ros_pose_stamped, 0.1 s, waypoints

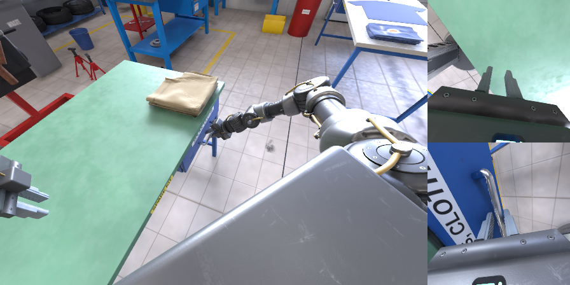R 613 -298 670, 55 44 -71, -55 -45 -70, 23. L 387 240 1000, 0 0 -100, 100 0 0, 28. Base. Head -30 54. Camera 114 -37 1364, 51 -29 -81, -50 -87 0
right_pose: {position: {x: 0.6130, y: -0.2983, z: 0.6699}, orientation: {x: -0.834, y: 0.398, z: -0.164, w: 0.344}}
right_gripper: {position: 0.0227}
left_pose: {position: {x: 0.3869, y: 0.2405, z: 1.0005}, orientation: {x: -0.708, y: -0.706, z: 0.000, w: 0.001}}
left_gripper: {position: 0.0279}
base: {forward: 0.0000, left: 0.0000, turn_left: 0.000}
head: {pan: -0.525, tilt: 0.942}

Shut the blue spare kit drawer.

right_pose: {position: {x: 0.6119, y: -0.2986, z: 0.6698}, orientation: {x: -0.835, y: 0.397, z: -0.165, w: 0.345}}
right_gripper: {position: 0.0337}
left_pose: {position: {x: 0.3868, y: 0.2405, z: 1.0011}, orientation: {x: -0.708, y: -0.706, z: -0.002, w: 0.000}}
base: {forward: -0.0001, left: 0.0000, turn_left: 0.000}
head: {pan: -0.520, tilt: 0.941}
